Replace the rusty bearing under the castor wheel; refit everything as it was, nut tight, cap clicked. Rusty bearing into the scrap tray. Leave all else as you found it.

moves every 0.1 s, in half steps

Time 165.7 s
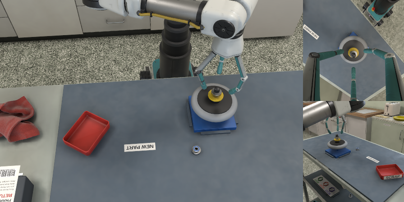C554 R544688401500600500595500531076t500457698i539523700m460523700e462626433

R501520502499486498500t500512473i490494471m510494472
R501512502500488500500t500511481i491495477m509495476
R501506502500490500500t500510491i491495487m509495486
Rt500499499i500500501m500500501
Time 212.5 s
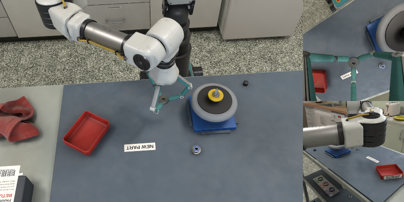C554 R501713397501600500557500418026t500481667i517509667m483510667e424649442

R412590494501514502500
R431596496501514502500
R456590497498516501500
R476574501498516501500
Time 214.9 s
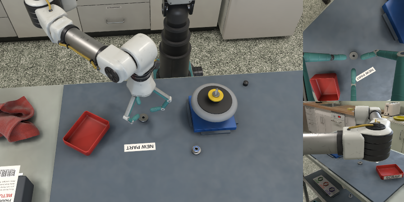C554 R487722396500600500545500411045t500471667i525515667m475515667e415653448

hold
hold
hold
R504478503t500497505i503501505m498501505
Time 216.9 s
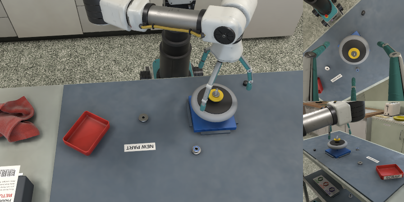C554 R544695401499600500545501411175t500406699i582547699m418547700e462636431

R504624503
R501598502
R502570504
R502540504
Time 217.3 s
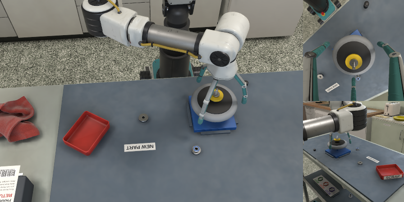C554 R544710401500600500545500411175t500406699i581547700m419547700e461645430

R502520504
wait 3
R503498501
hold
hold
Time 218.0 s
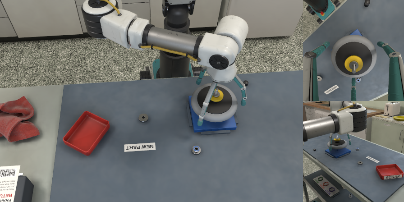C554 R544713401500600500545500411175t500406699i581547700m419547700e461647430

R503498501
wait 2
Rt500505500i496497500m504498500
hold
Rt500505500i496498500m503498500
Rt500505500i496498500m503498500
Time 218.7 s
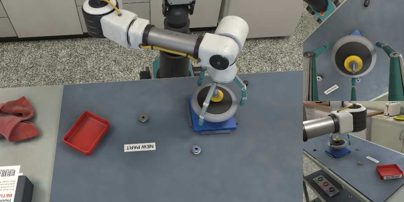C554 R545713401500600500545500411165t500411700i577544700m423545700e461647430

Rt500505500i496498500m503498500
Rt500505500i496498500m503498500
Rt500505500i497498500m503498500
Rt500505500i497498500m503498500
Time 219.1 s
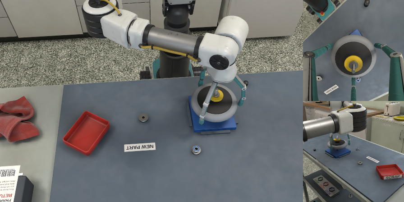C554 R545713401500600500545500411154t500418700i572542700m427542700e461647430

Rt500505500i497498500m503498500
Rt500505500i497498500m503498500
Rt500499500i497498500m503498500
Ri497498499m503498499
Ri501501499
Rt500510501i490495502m509495502
Rt500520501i478488503m521488503
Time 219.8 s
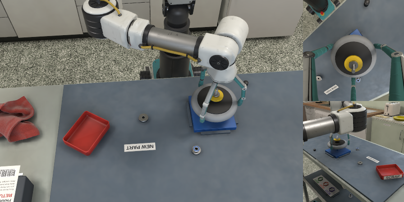C554 R545713400500600500545500411145t500421700i569540699m431539699e461647430

Rt500528502i467481503m532482503
R504494503t500525502
R503486501i469480502
R503478501
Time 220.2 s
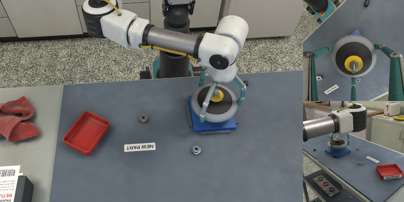C554 R544713401500600500545500411142t500424699i567539700m433539700e461647430

R503470501
R502456504
R502440504
R504422503
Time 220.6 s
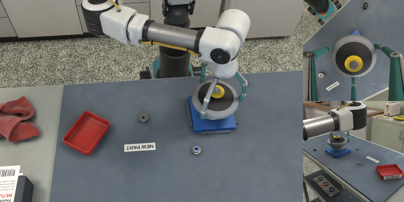C554 R545706400500600500545500411142t500424699i567539700m433539700e461644430

R504414503
R502414504i468482502m531483502
R502416504500504500500
R488416493500508500500
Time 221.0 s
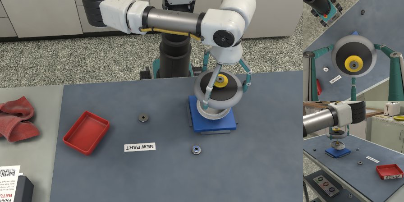C554 R545693400500600500544500410142t500424699i567540700m433539700e462638430

R469418477500512500500
R442438455500516500500
R416474434500516500500
R399512422500516500500
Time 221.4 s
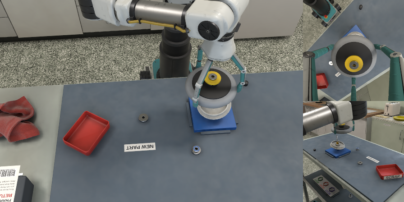C554 R535685393500600500537500407142t500424699i567540700m433539700e459633432

R395540418498516501500
R399554421498516501500
R402562423498516501500
R403568425498516501500
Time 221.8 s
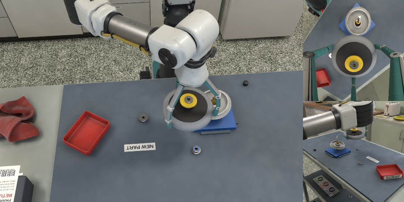C554 R518694379501600500528500404142t500424700i567540700m433539700e449638433

R403570425498518501500
R404574427500516500500
R407578428500516500500
R414586433498516501500
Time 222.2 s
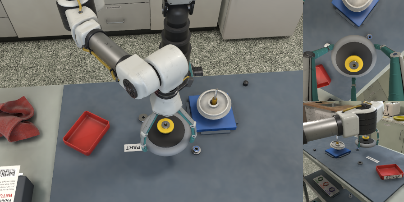C554 R502707367501600501519500402142t500424700i567540700m433539700e444644434

R424594440498518501500
R440592454499516503500
R461582470498516501500
R481564485498514501500
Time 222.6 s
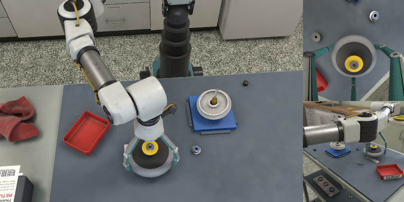C554 R492722359500600501510501400142t500424700i567540700m433539700e443651434

R494542496
R500522500
R502508504
hold
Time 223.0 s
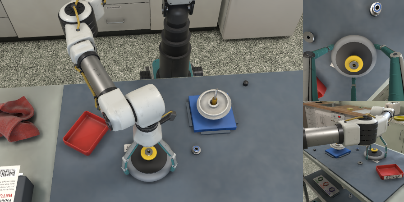C554 R491727358500600500507500400142t500424700i567540700m433539700e442654434

Rt500524502m531484502
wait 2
R504498503t500522502i472484502m528485502
Rt500511503i482489504m517491504
Rt500494503i499499503m500500503
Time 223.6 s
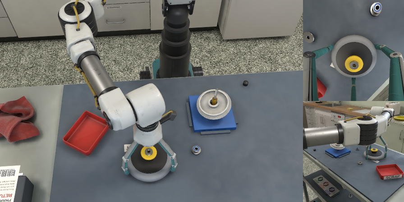C554 R491727358500600500507500400143t500424700i567541700m432540701e442655434

Rt500485501i507503501m488506500
Ri511505499m485508498
Rt500488498i515507498
Rt500490498i512506498
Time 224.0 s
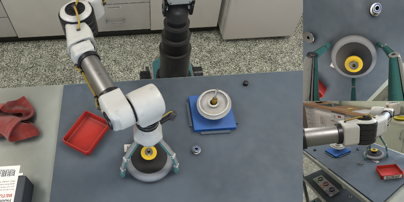C554 R492727358500600500507500400174t500409701i581547700m418548700e443655434

Rt500491498
Rt500493498
R501488502t500506500i495497500m505497500
R501476502t500514500i489494500m510494500
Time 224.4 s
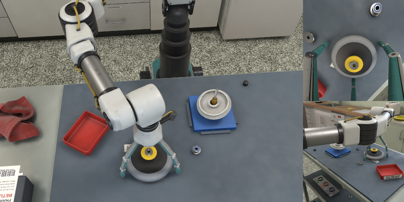C554 R492727358500600500507500400175t500402699i583548700m418548700e442655434

R501450502i490494500m510494500
R502422504t500511500i491495500m510494500
R504396507t500512500i490494500m510494500
R509380509t500513500i490494500m510494500
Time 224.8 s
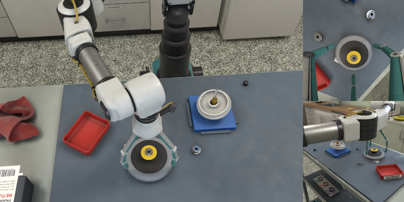C554 R491717358500600500507500400146t500421700i569540700m432539700e442650434

R524380522t500512500i491495500m510494500e513440500
R548392539t500512500i490494500m510494500
R570410557t500512500i490494500m510494500
R585428569t500512500i490494500m510494500
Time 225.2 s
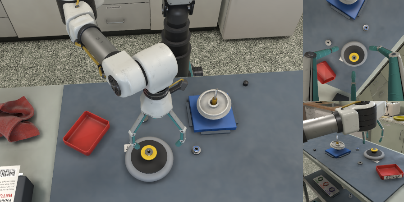C554 R499698364500600500507500400111t500439699i555532700m447531700e444640434

R593444577t500512500i490494500m510494500
R598456581t500512500i490494500m510494500
R600460582t500512500i490494500m510494500
R601464584t500512500i490494500m510494500
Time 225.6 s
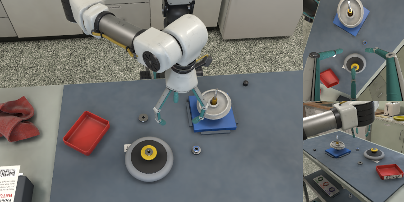C554 R515691377500600499507499400081t500455699i543524700m459523700e447637434

R600466582t500512500i490494500m510494500
R603468583t500512500i489494500m510494500
R603472583t500510500i489494500m511494500
R604478585t500505500i491495500m505498500
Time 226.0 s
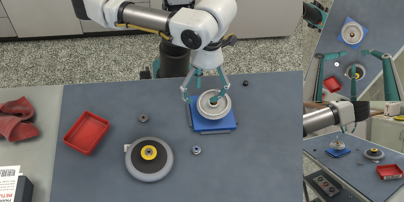C554 R529686388500600499507499400055t500468700i531518700m470517700e455634432

R594500578t500503500i495497500m504498500
R579534566t500505499i494497498m506496498
R556572546t500514496i485491495m517490495
R530604525t500499500i499500500m500499500
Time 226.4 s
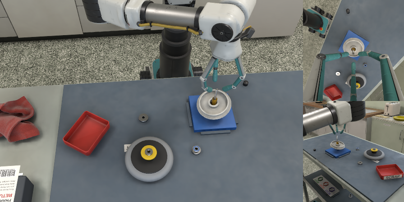C554 R544692400500600500507500400028t500479697i518510697m483510697e462635431

R512612512i504502502m495503502
R503606505e488552495
R501584502t500498501
R502558504
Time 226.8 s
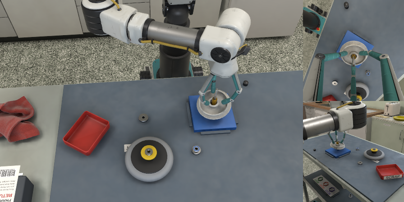C554 R545709401500600500507500400045t500470700i525514700m475514700e461643430

R501536502
R501518502
R501508502
Ri500501500
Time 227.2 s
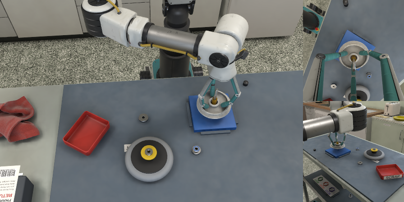C554 R545712401500600500507500400045t500471700i525514700m475515700e460646430

hold
Ri500502500
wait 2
Rt500506500i496499500m505497500
hold
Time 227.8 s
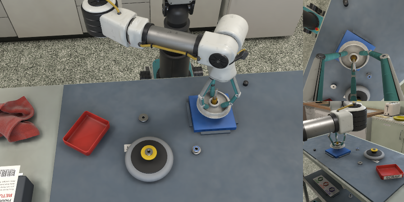C554 R545712401501600500507500400045t500471700i525514699m475514700e460646430

Ri496498500
Rt500505500i497498501m505498500
Rt500505500i497498501m505498500
Rt500505500i496498500m501500500
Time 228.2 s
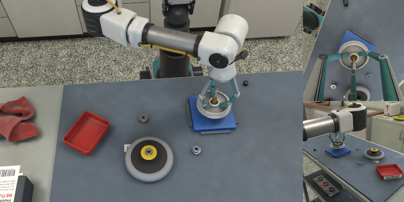C554 R545712401501600500507500400034t500477700i521513699m480512700e460646430

Rt500500499i499499500
Rt500506498i493496498m508495497
Rt500511497i487492496m515491495
Rt500516495i481490493m520489493
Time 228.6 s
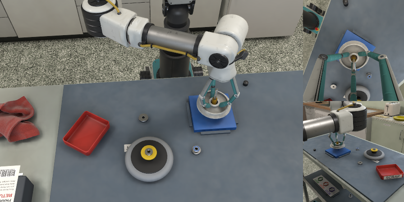C554 R544712401500600500507500400031t500479699i520512699m481511699e460646430

R503496501i482490494
R503486501t500514496
R503476501
R503462501i482490494
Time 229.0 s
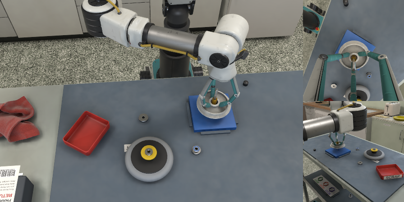C554 R544712401500600500507500400030t500480699i520512699m482510699e461646430

R504442503
R502424504
R502414504
R501406502
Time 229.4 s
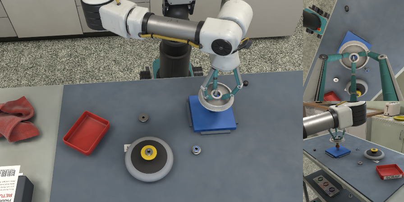C554 R545699400500600500507500400030t500480699i520512699m482511699e461640430

R493404508
R480406514
R452434526
R423476538
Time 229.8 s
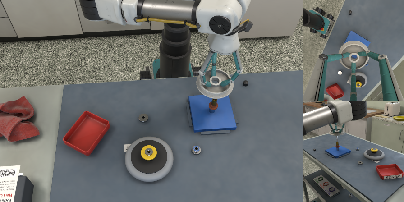C554 R540686403500600500507500400030t500480699i520512699m482511699e460633432

R401518549
R392550553
R392566553
R399578552e386546536
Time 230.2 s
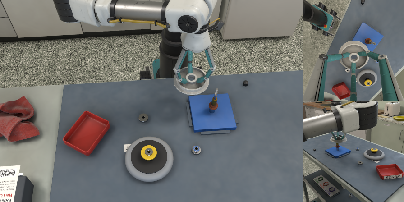C554 R525692410501600499507499400030t500480699i520512699m482511699e441638435

R406586549e397544540
R413594545
R425602539i481490493m519491493
R441610534
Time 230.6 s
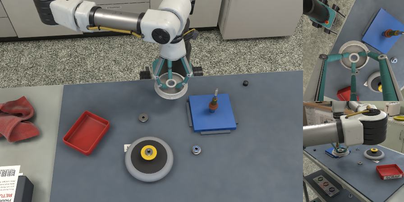C554 R508710418500600499507499400030t500480699i520512699m482511699e425645442

R460604522
R478588513
R493564508
R498542505
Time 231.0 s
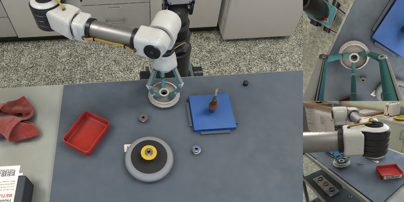C554 R504724420500600500507500400030t500480699i520512699m482511699e419653445

R501524502
hold
hold
hold
R501500502500504500500t500509498i485493496m514493496
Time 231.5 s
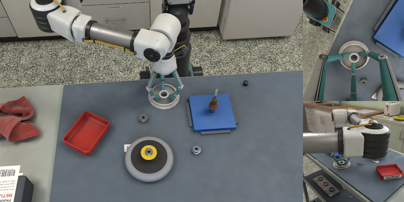C554 R504726420500600500507500400030t500480699i520512699m482511699e419655445

Rt500503499i495498499m505498499
Rt500499500i501500500m499500500
R504496503500498500500t500499500i501501500m499501500
R504484503t500498500i502501500m498501500
